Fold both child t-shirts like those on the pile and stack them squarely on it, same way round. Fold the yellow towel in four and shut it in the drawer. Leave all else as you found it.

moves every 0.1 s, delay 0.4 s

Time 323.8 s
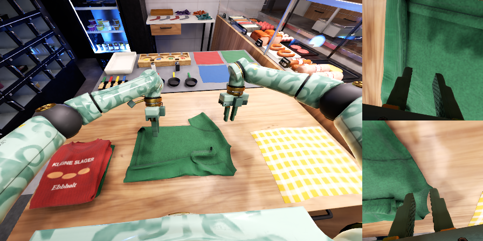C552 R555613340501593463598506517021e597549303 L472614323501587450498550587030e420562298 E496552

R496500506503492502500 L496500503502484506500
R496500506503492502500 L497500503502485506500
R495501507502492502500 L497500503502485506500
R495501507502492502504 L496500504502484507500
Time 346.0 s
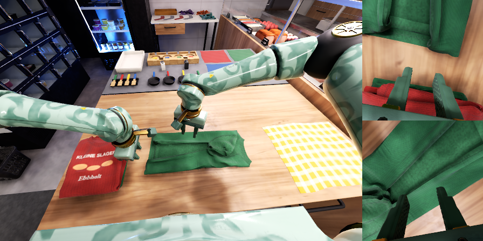C552 R508610318501600493406503535040e573525311 L456615302499600509497509400030e389537286 E496552

R494500507501498501500 L502500496499492500503
R490500511501496501500 L503500494499488500500
R487500514501495502503 L503500492499485500500
R485500514502496502500 L503500492499484500500
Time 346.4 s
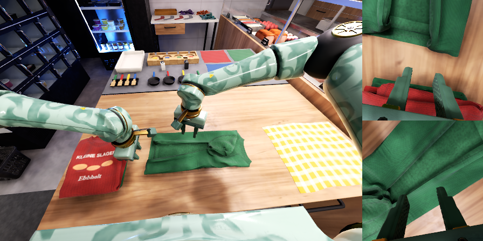C552 R508610318501600493406503535040e573525311 L456615301499600509498509400030e389537286 E496552

R485501513502496502500 L504501492499484500504
R486502513502495502500 L504501492498484500500
R486502513502495501500 L503501493498483500500
R486502512502495501500 L503501493499483500500
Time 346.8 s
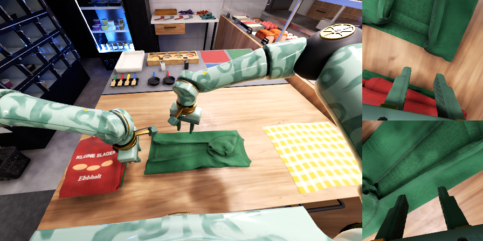C552 R503610324499600494404501529043e569526312 L457615299498600507517507402033e390536287 E496552

R486502510502495502500 L503501493499484500505
R486503508502495502500 L503502494499484500500
R486503507502496502503 L503502495499484500500
R486503505502496502500 L503502495498484500500
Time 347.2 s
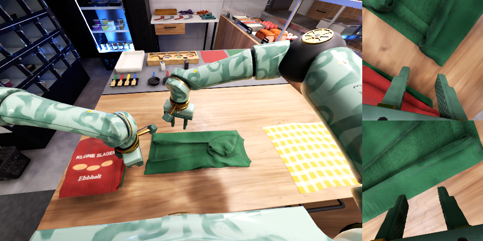C552 R496611330497600496403498522043e563528313 L458616295497600504542505409037e392536289 E496552

R486503503501495502500 L503502496498483500503
R486503501501495501500 L502502497499483500500
R486504500501496501500 L502503497500484500500
R485505499501496501500 L502503497501484501500
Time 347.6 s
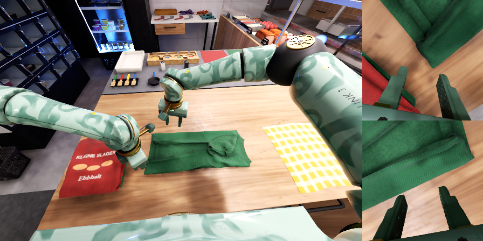C552 R490613333495600499401495515046e557531313 L460617293496600502563504423042e394536290 E496552

R484506498501496501500 L502504497501484501500
R485507498501497500500 L502505497500484501500
R485508499500497500500 L502506498500484501500
R484509499500496500500 L502506498501483501500
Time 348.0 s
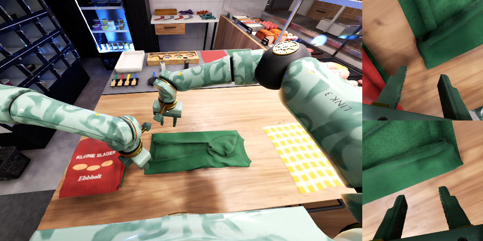C552 R484615334493600499401493508046e552533313 L461619292496600500581503442045e396536291 E496552

R484510498501496500500 L502507498501483501500
R484510498501496500500 L501508498501484501500
R485511498500496500500 L501508498501484501500
R485512498500496500500 L502508499501483501500
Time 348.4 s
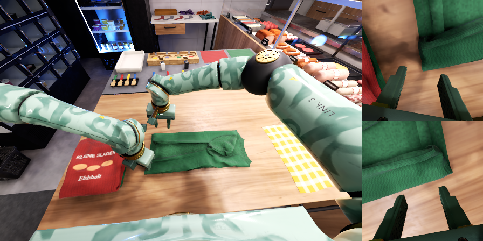C552 R477619334493600499400493502046e545536312 L462621291495600500593505464045e398537293 E496552

R485512499501497501500 L502508499501484501500
R487510499501498501500 L501507499500487501500
R491507499501498500500 L500505499500491500500
L500502499501496500500
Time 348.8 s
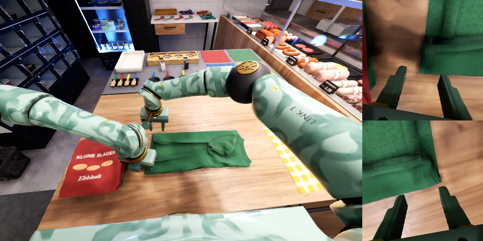C552 R470624333494600499400493496046e537541310 L462625290494600500599506490045e400538294 E496552

R499500499
L500499500500500500500
hold
R500501500 L501500500
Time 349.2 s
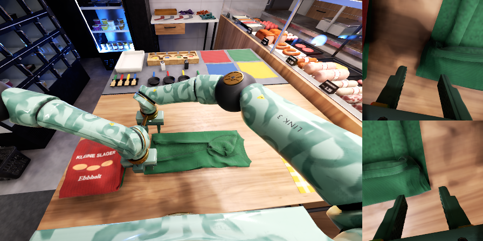C552 R465628333493600499401493492046e531545307 L463628290493600499599507507045e402540295 E496552

R501505499500500497500 L502504500500500497500
R502510497500500493500 L503508501500500493500
R502512496501500491500 L503510502501500491500
R502513497501500491500 L503511502501500490500
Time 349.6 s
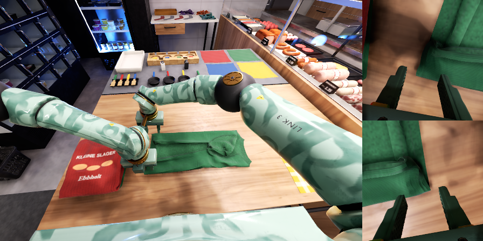C552 R465628333493600500401493492046e531545307 L463628290493600500599507508045e402540295 E496552

R502512498501500493500e485514489 L503511501501500493500
R501511499500500496500e492514492 L502510500501500497500
R501507499e496508496 L501506499500500499500
hold
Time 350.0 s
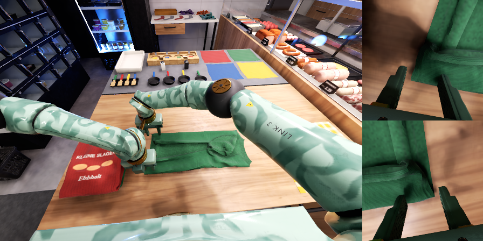C552 R465632332503600500400503492046e525548305 L464631291504600500600496508045e398545292 E496552

hold
hold
hold
R500500500
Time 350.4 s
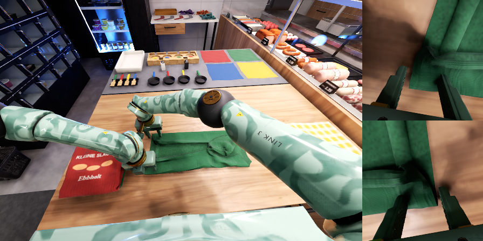C552 R466636331509600500401509492046e521553301 L464635291508600500599492507045e395549289 E496552

R500501500 L500501500
R500502499 L500502500
R500502499 L500502499
R501502500 L500502499
R501502500500500500493 L500502499500500500493
R501502500 L501501500
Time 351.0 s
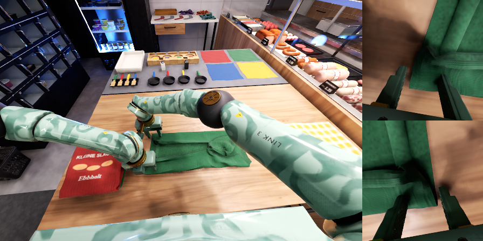C552 R466637331509600500401509492046e520553301 L464635291508600500599492508045e395549290 E496552

R501502500500500500490 L502501500500500500494
R502502500500500500490 L502501500
R502502500500500501496 L502502500500500500490
R502502500 L502502500500500500490
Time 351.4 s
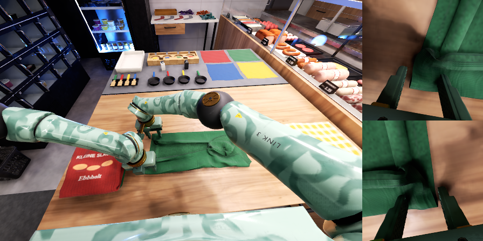C552 R466637331509600500401509493039e520554301 L464636291509600500599491508039e395550290 E496552

R502502500500500500494 L502502500500500501497
R503502500500500500500 L502502500
R503502500500500501490 L502502500500500500490
R503502500500500501490 L503502500500500500490
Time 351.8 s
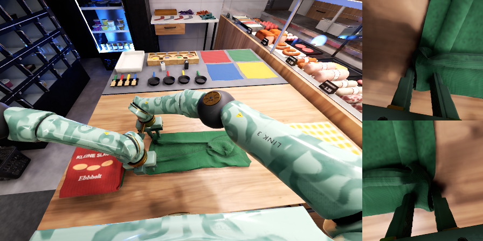C552 R467637332509600501401509492026e521553302 L465636292509600501599491508023e395550290 E496552

R503503500500500500497 L502502500
R503503500500500500496 L503502500500500500497
R504502500500500500495 L503502500499500500495
R504502500 L503502500
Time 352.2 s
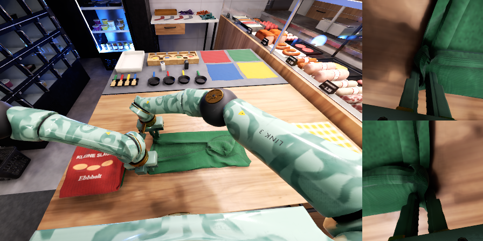C552 R468637332509600501401509493012e523553303 L466636292509600501599491508011e396550291 E496552

R503503500 L503502500
R503502500
hold
L501502499500500500490
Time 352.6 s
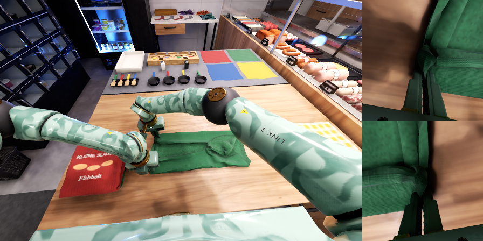C552 R468637332508600501401508492005e524552303 L467636292509600501599491508004e397550291 E496552

hold
hold
R501496500 L501496499
R502490500 L502490499
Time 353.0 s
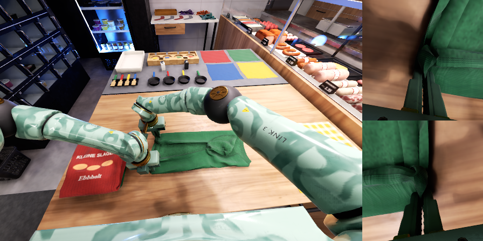C552 R469637332508600501401508492005e525552304 L468636292509600500599491508004e398550292 E496552

R503482500 L504482500500500501500
R505476500499500500500 L505475500
R507475500 L508473500
R509477500 L510474500500500501500
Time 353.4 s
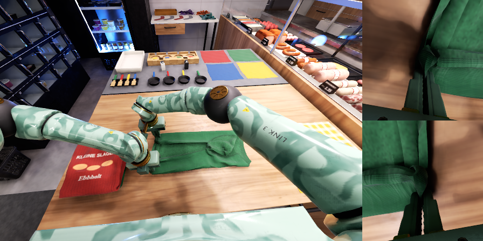C552 R469636331508600501401508492005e525551304 L468635292509600500599491508003e398550292 E496552

R511478501 L512475501
R512478501500500501500 L514476501
R512479501 L514477501500500501500
R513479500500500501500 L515477501
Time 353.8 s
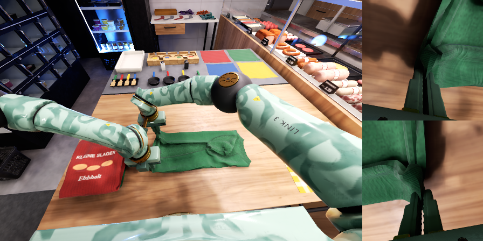C552 R471627332508600500401508492005e529544307 L470625292508600501599492508003e399543293 E496552

R515480500 L517478501499500501500
R517481501499500501500 L519479502499500502500
R518482501499500502500 L519481502
R518483501 L520482501500500501500
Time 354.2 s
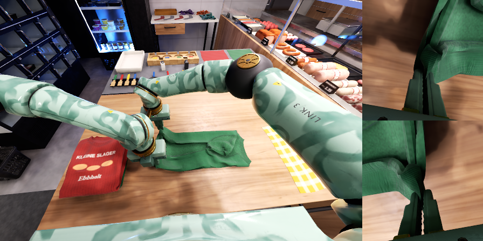C552 R476617332507600501401507492005e536536310 L476614292507600501599493508003e405534297 E496552

R519485501500500501500 L522484501500500501500
R521487501500500502500 L523485502500500502500
R522488501500500502500 L524487502500500502500
R522489501499500502500 L525488502500500502500
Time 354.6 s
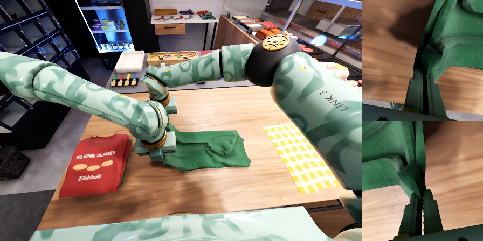C552 R484609333505600500400505492005e546529312 L484605293504600500600496508003e414526299 E496552

R522490501499500502500 L524490502500500502500
R523492501500500502500 L525491502500500502500
R524493502500500502500 L526492501500500502500
R523493502500500502500 L525493501500500502500
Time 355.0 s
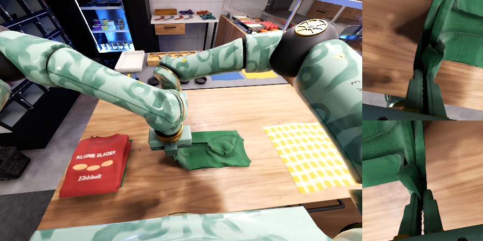C552 R493603333502600500400502492005e557524312 L494598293502600500600498508003e425520301 E496552

R519495501 L521494501
R513497500 L515496501500500501500
R506498500500500500500 L507498500
hold
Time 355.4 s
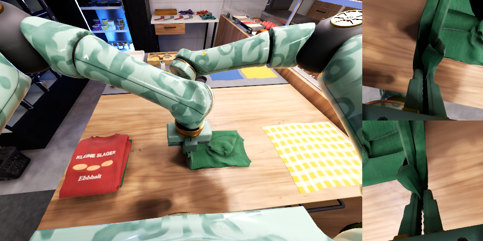C552 R503599334498600500400498492005e569522311 L505594294498600500600502508003e438516302 E496552

hold
hold
hold
hold
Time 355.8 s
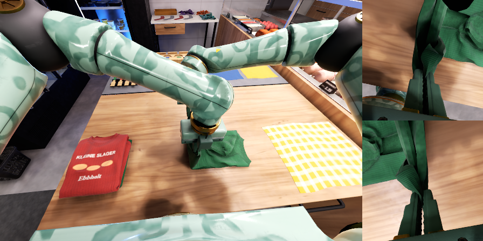C552 R509598335497600500400497493005e575521310 L512593295496600499600504508003e446515301 E496552

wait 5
L499500500
R498499500 L498500500 B500498500
R497499500 L497499499 B500497500
R496500499 L496499499 B500496500
R495500499 L495500499 B500495500
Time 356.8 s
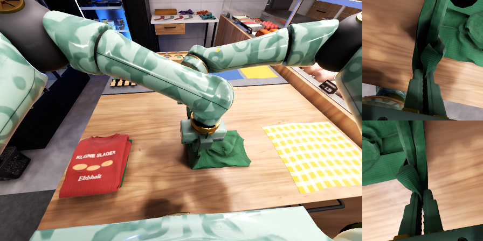C552 R509598335497600500400497493005e575521310 L512593295496600499600504508003e446515301 E496552

R493499499 L493500500e493503501 B500494500
R492499499 L492499499 B500492500
R492500499 L492499499 B500491500
R491500499 L491500499 B500491500
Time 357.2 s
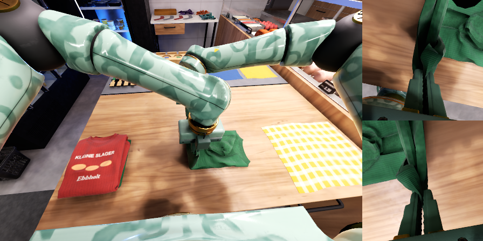C552 R507598335497600500400497492005e574521310 L511593295496600499600504508003e444515301 E496552

R490499499 L489500499 B499490500
R488499499 L488499499 B499488500
R488500498 L488499498 B500488500
R488500499500500501500 L487500498 B500487500
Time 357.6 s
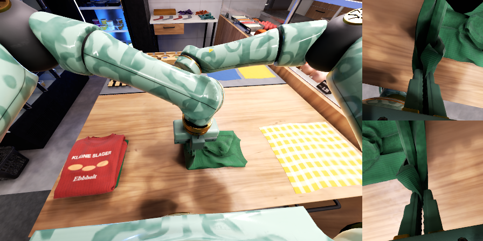C552 R504598334497600500400497492005e570521311 L507593295497600499600503508003e440516301 E496552

R486500500 L486500499 B500486501
R485499499 L486500499 B500486501
R485499498 L485500498 B500485500
R484499498 L484499499 B499484500
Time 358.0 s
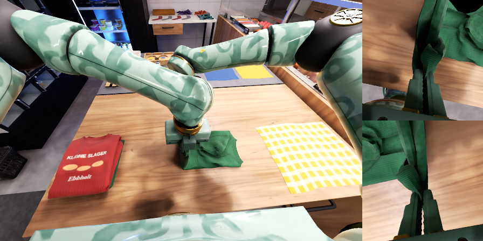C552 R499598334497600500400497492005e565522312 L502593294497600500600503508003e435515301 E496552

R484499499 L484499499 B499484500
R484500498 L484499498 B500484500
R483500499 L484500498 B500484500
R484500500 L484500499e483502497 B500484500
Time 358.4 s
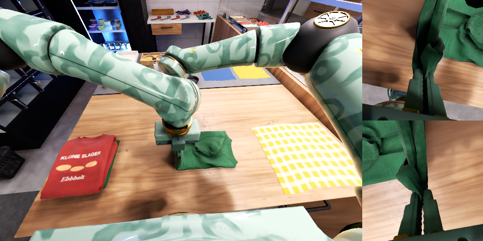C552 R492598334497600500400497493005e560522312 L495593294497600500600503508003e429515300 E496552

R484499498 L483499498e482505497 B500483500
R483499498 L483499498e482503496 B500483500
R484500499 L484500498e484501495 B499484501
R484500499 L484500499e485500495 B499484501
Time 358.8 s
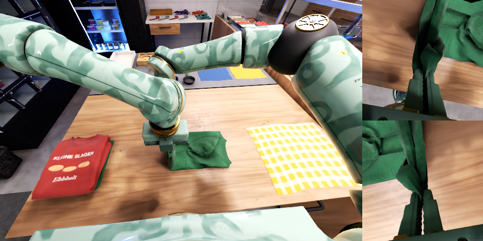C552 R485598333497600499400497492005e553523312 L488593293497600500600503508003e422514299 E496552

R484499499 L484500499e485499494 B500484500
R484499499 L485500498 B500484500
R485500499 L485500498 B500485500
R486498498 L486498499 B500486500
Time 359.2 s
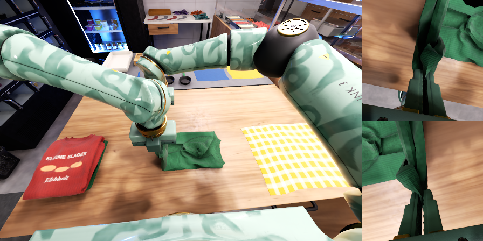C552 R477598333497600499400497492005e546524311 L480593293497600500600503508003e413515297 E496552

R486499498 L486499499 B500486500
R487500499 L487500499 B499487500
R488500499 L488500498 B499488500
R488500499 L488500498 B500488500
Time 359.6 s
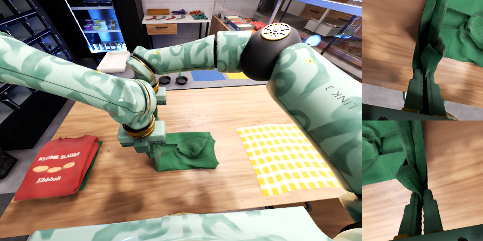C552 R470598333497600500400497493005e539526310 L473593293496600500600504508003e407515294 E496552

R489499499 L489499499 B500489500
R491500499 L491499500 B500490500
R492499499 L492500499 B500491500
R493499499 L493500498 B500493501
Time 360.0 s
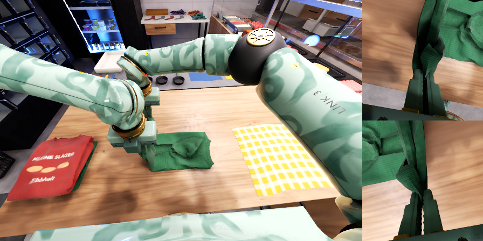C552 R465598332497600500400497492005e533527308 L468593292496600500600504508003e401516291 E496552

R494499500 L494500499 B500494500
R494500499 L494499499 B500495500
R496500499 L496499499 B500496500
L497500499 B500497500
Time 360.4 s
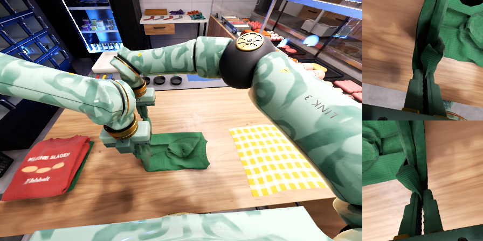C552 R461598332497600500400497493005e529528306 L464593292496600500600504508003e397516289 E496552

R498499500 B500498500
hold
L500499500
R500500499
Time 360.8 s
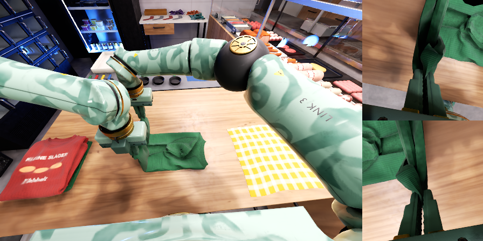C552 R459598332497600500400497492005e526528305 L462593292496600500600504508003e395516287 E496552

hold
hold
hold
R505499500500500501500 L505500500500500501500
R510500500 L511500500
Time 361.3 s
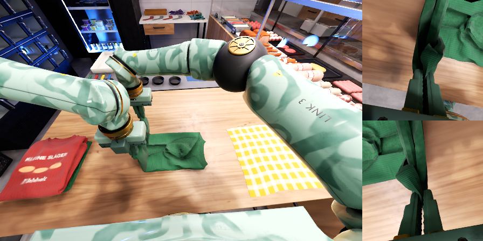C552 R458598332497600500400497492005e526529305 L461593292496600500600504508003e394516287 E496552

R516500500500500502500 L518500500500500502500
R520500500500500503500 L522501500500500503500
R522501500500500504500 L523502501500501503500
R522502500499500504500 L523503501500501503500
R521503500499501503500 L522504500500500503500
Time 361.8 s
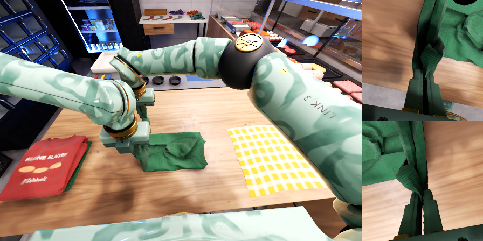C552 R461598332495600500400495492005e529528306 L465593292495600500600505508003e397516289 E496552

R521503500500501503500 L522504500499500503500
R520504500500500503500 L523505501499500503500
R521505501499500503500 L523506501500500503500
R521506501499500503500 L521507500500500503500
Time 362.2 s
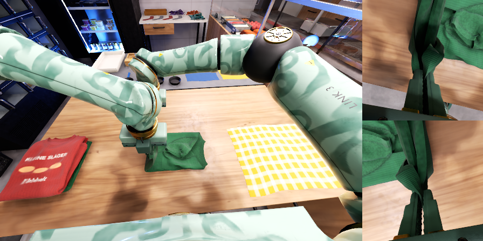C552 R471599332490599499401490493005e542527311 L475594293490599500599510507003e411514295 E496552

R519508500500500503500 L520509500500500503500
R518510500500500503500 L520511500500500503500
R518511500500500503500 L519512500500500503500e525513505
R518512500500500503500 L518513501500501503500e524514504
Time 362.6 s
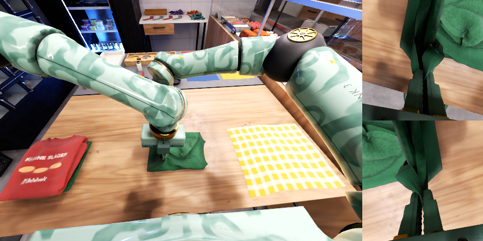C552 R480601333485599499401485494005e554528313 L485597293485599499599515507003e425514299 E496552

R517513500500500503500 L518515500500501503500
R516514501500500504500 L517516500500500503500
R516514501500500504500 L517515500501500503500
R515514500500500504500 L516516500501500503500
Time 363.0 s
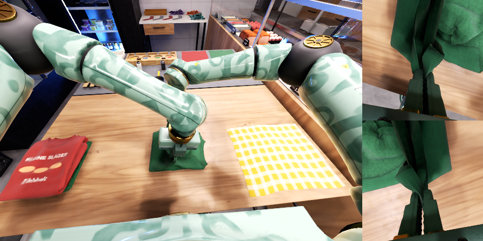C552 R488606333480598499402480493005e564531313 L493602294480598498598520507003e438517302 E496552

R514515500500500503500 L515517500500500503500
R513516500500500503500 L514518500500500503500
R512516500499500504500 L513518500500500503500
R512517500500500504500 L513519499500500503500e519522497
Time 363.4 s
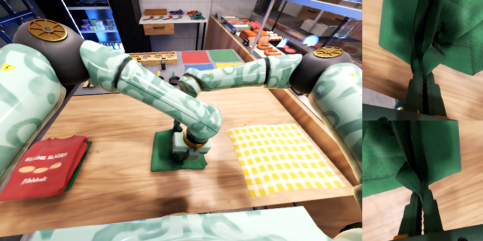C552 R495612333475597499404475493005e573536312 L501609294475597498596526507003e450523302 E496552

R511517500500500503500 L512518499500500503500e514528498
R507514499500500502500 L509515499500500503500e509526498
R505509500500500502500 L505511500e507517498
R503505500 L502506500e503507499
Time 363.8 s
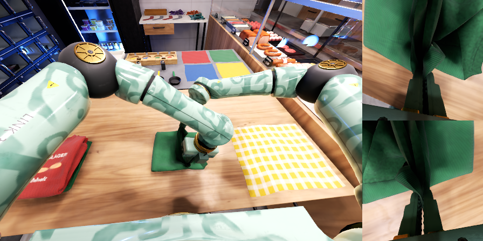C552 R501620333469595498405469494005e580541311 L507618294470595498595531507003e460529301 E496552

Le500502500
hold
hold
R500499499 L500499499500500501500
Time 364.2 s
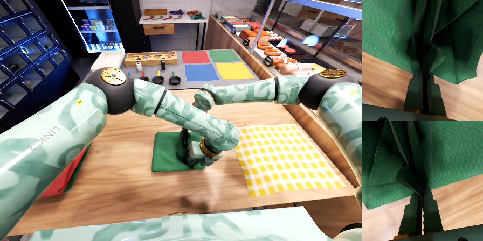C552 R504625333466594498406466493005e585546309 L511624294466594497594534507003e465539300 E496552

hold
hold
hold
hold
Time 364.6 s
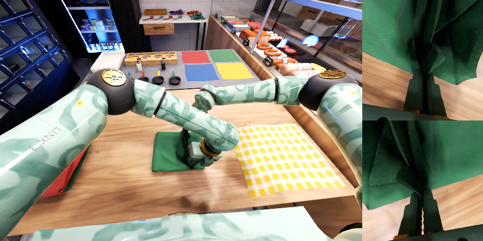C552 R504625333466594498406466493005e585546309 L511624294466594497594534507003e465540300 E496552

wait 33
R504504500 L503505500
R508508500 L507509500500501501500e505515497
R509509501 L508510499e504519497
R508508500 L507510499e504515497
R505504499500501500500 Le502508498
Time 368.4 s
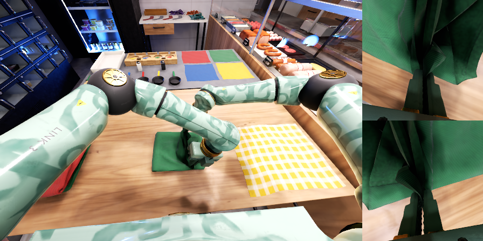C552 R504625333466594498406466493005e585546309 L511624294466594498594534507003e465540300 E496552

hold
L500500499
hold
hold
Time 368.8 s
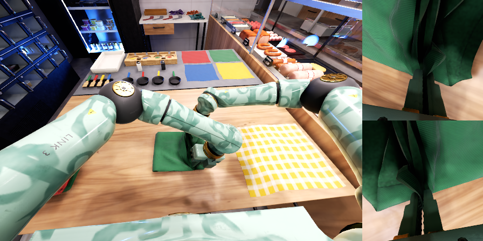C552 R508629334466594498406466493005e587548308 L514628294465594498593535506003e467546299 E496552

hold
hold
R499499500
hold
